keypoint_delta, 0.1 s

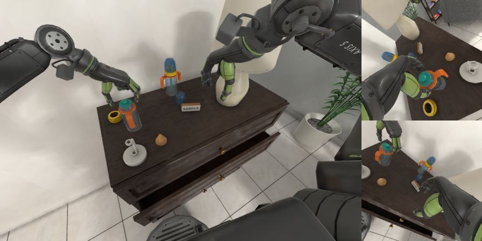R 97 219 323, 0 100 -1, -48 1 88, 54, tips 15 12 124, 24 81 125, 6 82 125, -10 40 66, -21 39 60. L -203 308 381, -3 100 1, -92 -2 -39, 63, tips 15 -8 124, 24 -85 125, 6 -86 125, -10 -41 63, -22 -40 57. Base. Camera 455, 0 73 68, 100 0 0

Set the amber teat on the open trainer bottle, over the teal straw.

R458535497502500508499500489t500502500i500497499m500496500r500500500l500500499 L496472503497500495504500503t500503500i500496500m500497500r500501501l500500502 B500500500
